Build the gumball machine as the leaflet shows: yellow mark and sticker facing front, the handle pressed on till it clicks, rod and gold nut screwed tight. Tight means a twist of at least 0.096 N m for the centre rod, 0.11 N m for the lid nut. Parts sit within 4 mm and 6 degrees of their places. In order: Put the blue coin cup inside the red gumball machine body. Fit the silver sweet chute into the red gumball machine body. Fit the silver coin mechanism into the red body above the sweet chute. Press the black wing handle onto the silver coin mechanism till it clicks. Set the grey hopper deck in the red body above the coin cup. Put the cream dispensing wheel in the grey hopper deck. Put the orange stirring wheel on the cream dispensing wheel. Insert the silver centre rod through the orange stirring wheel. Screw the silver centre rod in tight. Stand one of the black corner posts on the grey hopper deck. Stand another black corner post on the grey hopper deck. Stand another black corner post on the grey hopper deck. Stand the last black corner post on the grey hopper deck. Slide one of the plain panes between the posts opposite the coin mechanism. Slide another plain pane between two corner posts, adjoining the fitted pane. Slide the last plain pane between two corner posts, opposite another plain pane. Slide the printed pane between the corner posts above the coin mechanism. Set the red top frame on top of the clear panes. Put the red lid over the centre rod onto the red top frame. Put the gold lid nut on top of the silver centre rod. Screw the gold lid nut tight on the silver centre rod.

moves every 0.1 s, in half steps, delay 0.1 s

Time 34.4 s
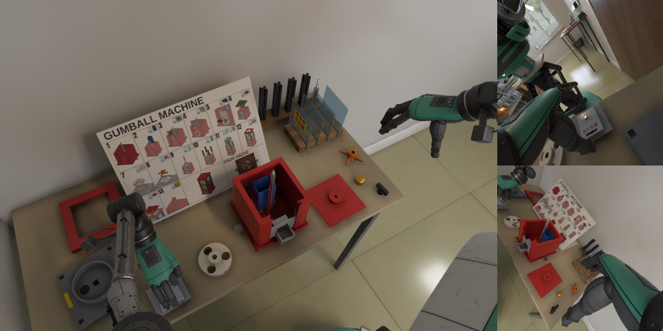C556 R591650371499600501418499558096t515488623i521606624m504606625r487607622l472604602e682632320 L451713308509599487445516582081t515502625i524405626m506405625r490460566l479461559e464644265

L501504499
L504512499501500499500
L506520497
L506526497
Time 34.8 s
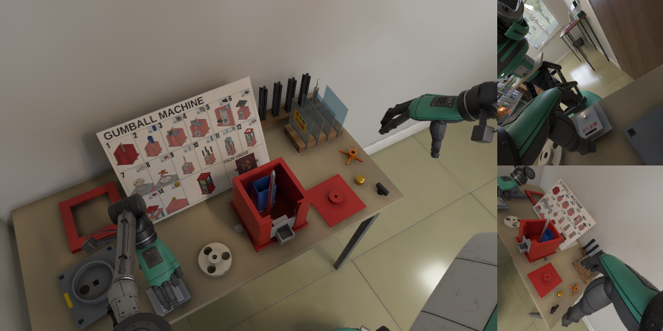C556 R591650371499600501418499558096t515488623i521606624m504606625r487607622l472604602e682632320 L452715308509599488445516582081t515502625i524405626m506405625r490460566l479461559e464645265

L506530497
L506530497501500499500
L504522499
L503514497
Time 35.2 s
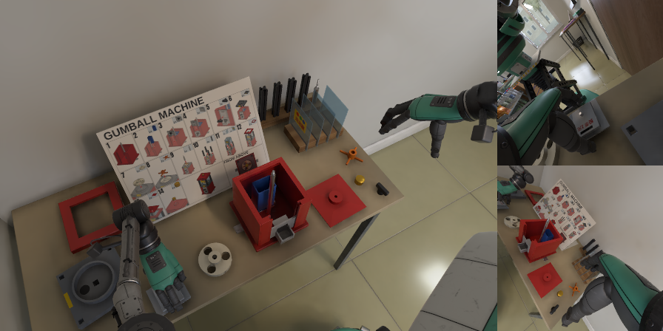C556 R591650371499600501418499558096t515488623i521606624m504606625r487607622l472604602e682632320 L453721308510599488445516582081t515502625i524405626m506405625r490460566l479461559e464648265

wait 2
L500500500
hold
Lt500498500i500501500m500503500
Lt500496500i500504500m500505500
Lt500496500m500505501
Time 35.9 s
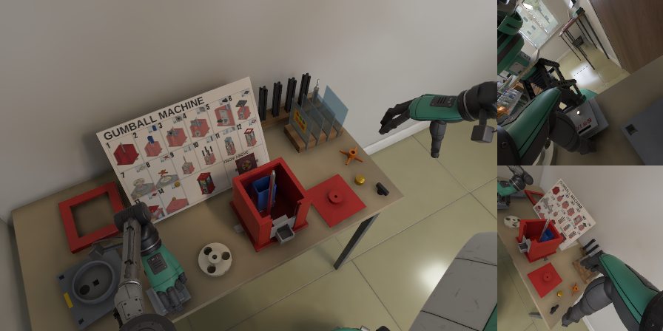C556 R591650371499600501418499558096t515488623i521606624m504606625r487607622l472604602e682632320 L453722307510599488445515582079t515501625i524406626m506406625r490460566l479461559e465649265

Lt500496500i500503500m500505501
Lt500496500i500504500m500505500
Lt500496500m500505500
Lt500496500i500504500m500505500
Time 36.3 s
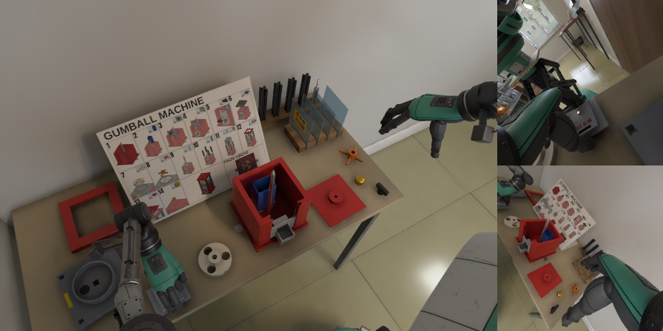C556 R591650371499600501418499558096t515488623i521606624m504606625r487607622l472604602e682632320 L453722307510599488445515582069t515496625i524411626m506412626r490460566l479461559e465649265

Lt500501500i500504500m500500499
Li500499500
Lt500489500i499503500m500505499r500500499l500500499
Lt501476499i499509500m500512499r500500497l500500497
Lt501467496i499515499m500516498
L500498500t501469496r500500497
L500492500i499515499m499518497r500500497l501499498
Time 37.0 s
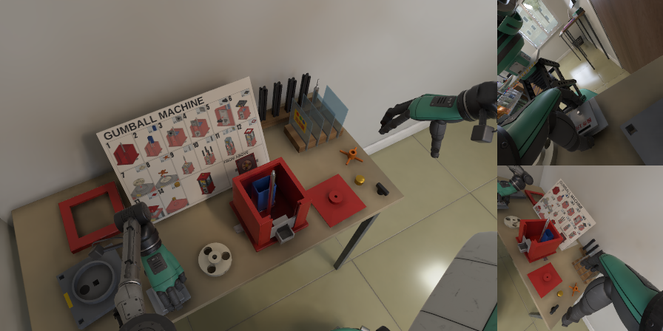C556 R591650371499600501418499558096t515488623i521606624m504606625r487607622l472604602e682632320 L453722307510599488445515582064t515493625i524414626m506413625r490460564l479461557e465649265

L500484500l501499498
L504466501503500503500r500500497l501499498
L511448506506500503500m500517497r500500497l500500498e480462477
L521424510511500506500e473450470
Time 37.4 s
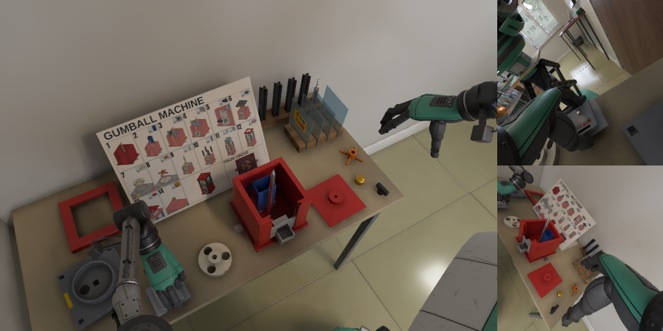C556 R591650371499600501418499558096t515488623i521606624m504606625r487607622l472604602e682632320 L453719308509599489445515582064t515493625i524414626m506414625r491460561l479460555e463647264

L531406514516500507500t502470495r500499497l500500498e473444462
L541394519518500510500e476444456
L549388522523500511500e480446460
L555390524524502513500r499499499l500499499e488448467
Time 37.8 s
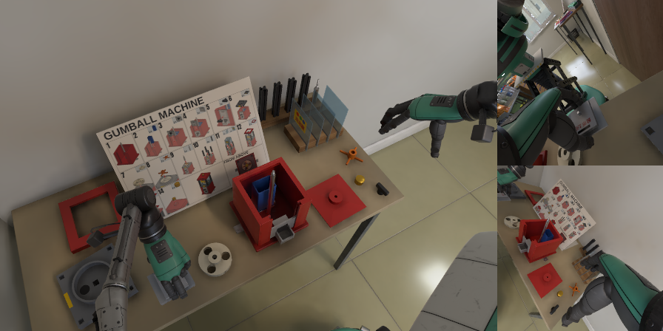C556 R591650371499600501418499558096t515488623i521606624m504606625r487607622l472604602e682631320 L459701311503600499445503583063t515492625i524414626m506414625r491459557l479459552e458636256

L558394527527502516500e493450476
L568414532531502517500e497458483
L579438537537502520500t502470496r500498499e500466489
L593464543542504523500e503474497
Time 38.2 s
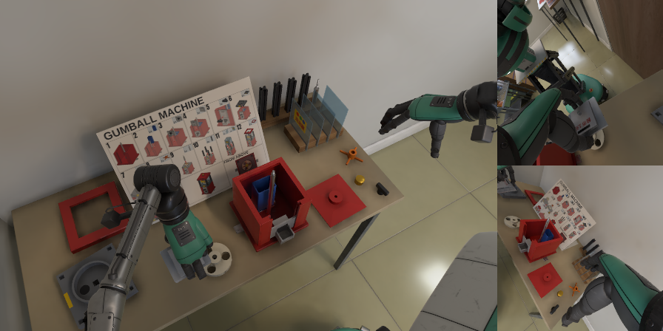C556 R591650371499600501418499558096t515488623i521606624m504606625r487607622l472604602e682631320 L471680317491598519447479582063t515492624i524414626m506414625r490458556l478459551e456626250

L604484549548504526500e507480510
L613496552551504529500e513484524
L616500555555504530500e521480538
L617506553555504530500e535476558
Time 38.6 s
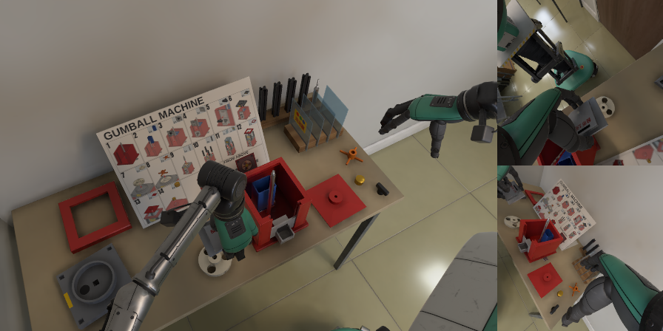C556 R591650371499600501418499558096t515488623i521606624m504606625r487607622l472604602e682631320 L491676329474583549456444571063t515492624i524414626m506414625r490457556l478458551e458621253

L614508553552504530500
L607510552548504529500
L597514547544502524500
L575518536535502519500
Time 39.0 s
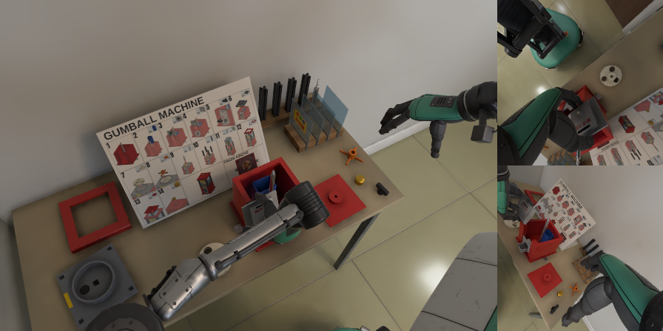C556 R591650371499600501418499558096t515488623i521606624m504606625r487607622l472604602e682631320 L513676341459552575474415545063t515492624i524414626m506414625r490457556l478458551e467617267

L551518523525502514500
L525516511
L508512506506500503500
L501506501
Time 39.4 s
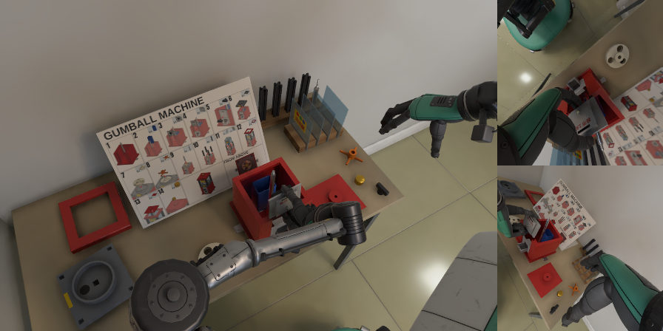C556 R591650371499600501418499558096t515488623i521606624m504606625r487607622l472604602e682631320 L525679347455533583484406529063t515492624i524414626m506414625r490457556l478458551e476618278

L500502500
L500500500500502500500
L500498500
hold
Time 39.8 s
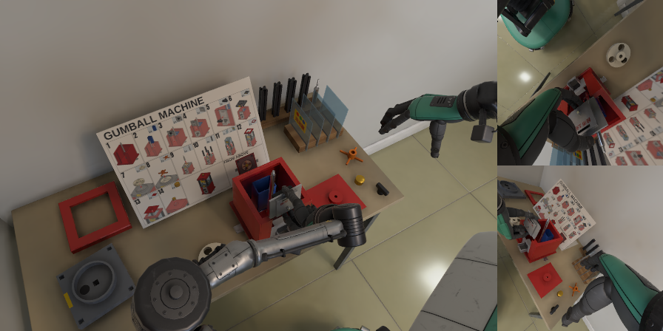C556 R591650371499600501418499558096t515488623i521606624m504606625r487607622l472604602e682631320 L525680347455532583484405528063t515492624i524414626m506414625r490457556l478458551e477618278

hold
L503498497507502504500
L504500496514506506500
L506502494517506509500
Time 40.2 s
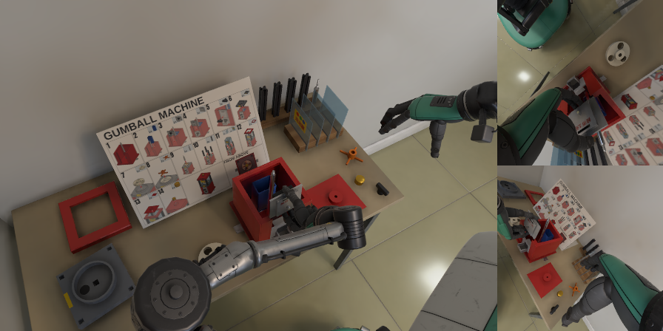C556 R591650371499600501418499558096t515488623i521606624m504606625r487607622l472604602e682631320 L525680347456529585486404525063t515492624i524414626m506414625r490457556l478458551e477618278

L503500494516506507500e503492500
L504500496510504504500
L503498497504502501500
hold
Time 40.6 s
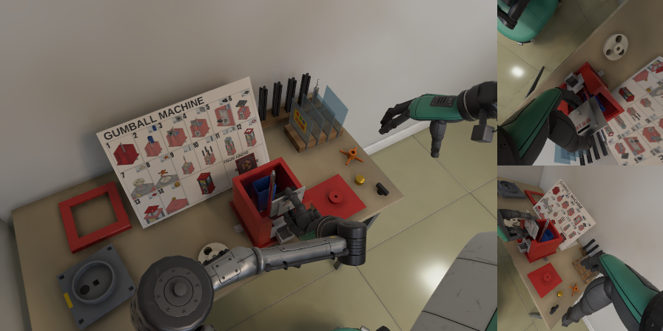C556 R591650371499600501418499558096t515488623i521606624m504606625r487607622l472604602e682631320 L526680347458519589491402517063t515492624i524414626m506414625r490457556l478458551e477617278

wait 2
L499500501
L499504501
L497508500
L499508499
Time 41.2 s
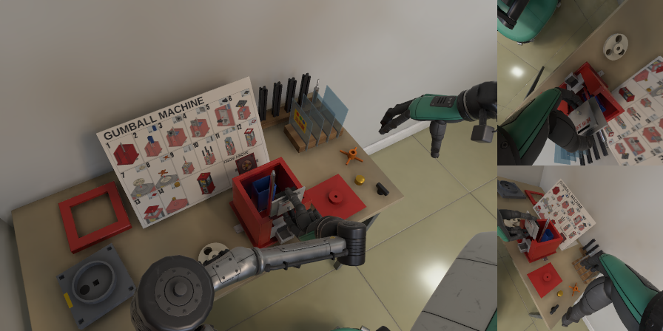C556 R591650371499600501418499558096t515488623i521606624m504606625r487607622l472604602e682631320 L526681347458519589491402517063t515492624i524414626m506414625r490457556l478458551e477618279

L500508500
L501510499
L501510499
L501508499
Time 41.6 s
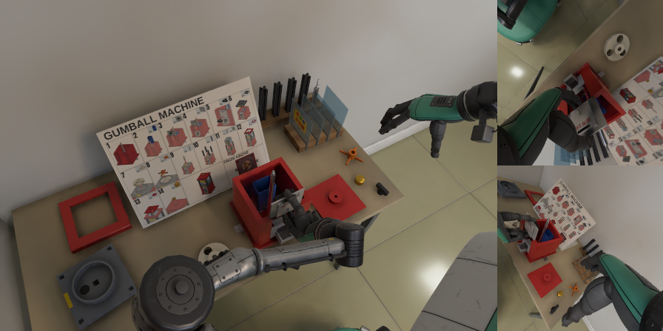C556 R591650371499600501418499558096t515488623i521606624m504606625r487607622l472604602e682631320 L526683347458519589491402517063t515492624i524414626m506414625r490457556l478458551e477619279

L500504500
hold
hold
L500504497
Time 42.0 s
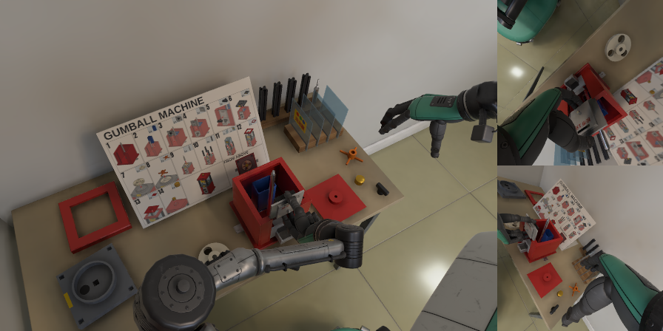C556 R591650371499600501418499558096t515488623i521606624m504606625r487607622l472604602e682631320 L526684347458519589491402517063t515492624i524414626m506414625r490457556l478458551e478620279

L500512497
L501522499t502471495i499518498m499520495
L503532497
L501542496501502499500
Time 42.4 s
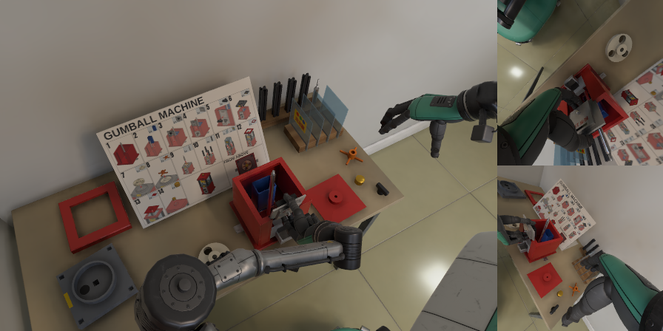C556 R591650371499600501418499558096t515488623i521606624m504606625r487607622l472604602e682631320 L526687347458519589491402516059t514489624i524416626m507415625r490457556l478458551e478621280

L503552494t505465495i499511499m499515497
L503558494t503461495i499509499
L504566493
L501566493
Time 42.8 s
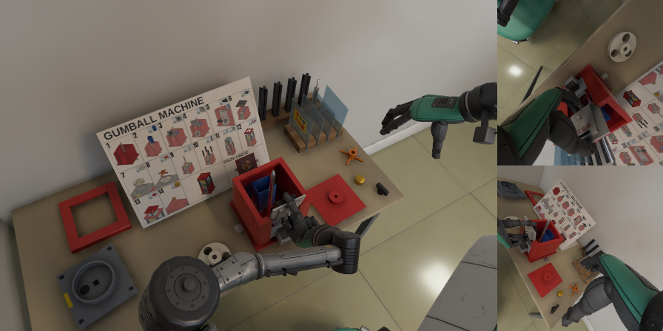C556 R592649370499600501418499558096t515488623i521606624m504606625r487607622l472604602e682631320 L526691347458517589491401515063t516505624i524427624m506426624r490457556l478458551e478624281

L501536496
L503508492t499466495i499516498m500517497
L501506493
hold
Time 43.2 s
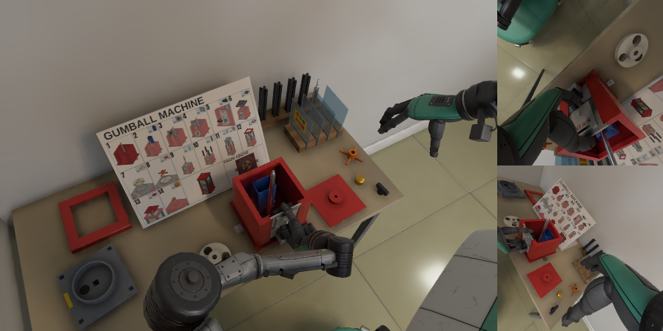C556 R591650371499600501418499558096t515488623i521606624m504606625r487607622l472604602e682631320 L526700347458520589490402517061t517494624i524418626m506417625r490457556l478458551e479629282

hold
hold
Rr500499500 Lt498465495i499515498
Ri501500500m501500500r500480501l501492504
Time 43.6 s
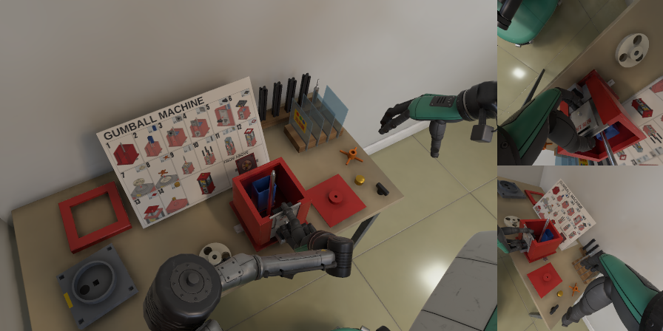C556 R591650371499600501418499558096t515488623i521606624m504606625r487607622l472604602e682631320 L526700347459521589489402518062t517495624i524418626m506418625r490457556l478458551e479629282

Ri502500500r501448487l503463506
Rm502500500r502437457l507439486
Ri502500500r502457447l506446460 Lt497464494
Rr502485460l505473455
